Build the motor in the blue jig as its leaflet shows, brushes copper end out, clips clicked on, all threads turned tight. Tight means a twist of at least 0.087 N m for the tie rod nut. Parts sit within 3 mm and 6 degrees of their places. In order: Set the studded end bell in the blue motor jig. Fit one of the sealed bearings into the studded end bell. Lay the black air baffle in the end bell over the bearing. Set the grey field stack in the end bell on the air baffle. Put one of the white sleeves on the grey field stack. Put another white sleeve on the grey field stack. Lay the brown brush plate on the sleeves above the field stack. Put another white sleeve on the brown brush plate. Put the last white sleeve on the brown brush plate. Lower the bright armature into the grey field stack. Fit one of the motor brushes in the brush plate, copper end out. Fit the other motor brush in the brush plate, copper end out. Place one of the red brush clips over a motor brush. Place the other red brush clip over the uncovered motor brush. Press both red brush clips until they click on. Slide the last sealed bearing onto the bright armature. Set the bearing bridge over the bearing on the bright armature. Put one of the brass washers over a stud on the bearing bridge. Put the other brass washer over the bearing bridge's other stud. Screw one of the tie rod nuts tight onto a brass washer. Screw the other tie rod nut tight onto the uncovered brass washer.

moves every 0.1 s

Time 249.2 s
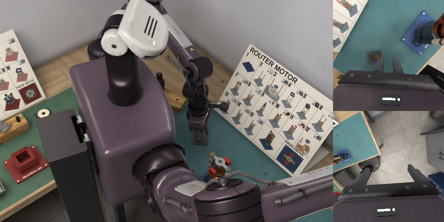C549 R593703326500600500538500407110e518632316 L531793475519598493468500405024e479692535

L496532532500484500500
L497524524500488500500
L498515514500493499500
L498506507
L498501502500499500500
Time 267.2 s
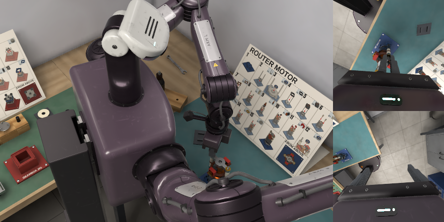C549 R593703326500600500538500407110e517632316 L534771441500600500543500590009e516674507

L498499501500548500500
L498499501500557500500e500488495
L498499501500557500500
L498499501500557499500e500487493
L498499501500557499500
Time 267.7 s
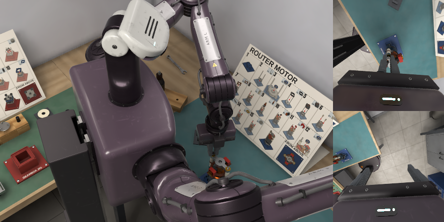C549 R593703326500600500538500407110e517632316 L534771441500600499600500505009e515668505

L498499501500558500500
L498499501500557500500e500486491
L498499501500557499500
L498499501500558499500
L498499501500557499500e499487490
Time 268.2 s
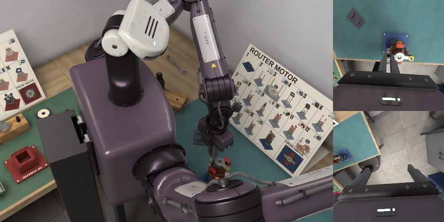C549 R593703326500600500538500407110e517632316 L534771441500600499551500414009e515662502

L498499501500557499500
L498499501500557499500
L498499501500557499500e499486488
L498499501500557500500
L498499501500558500500
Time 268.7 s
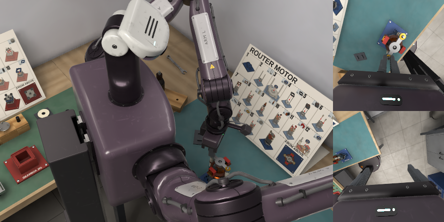C549 R593703326500600500538500407110e517632316 L534771441500600499447499415009e514654496

L498499501500558499500
L498499501500557499500e497486486
L498499501500557500500
L498499501500558500500
L498499501500557499500e497487484
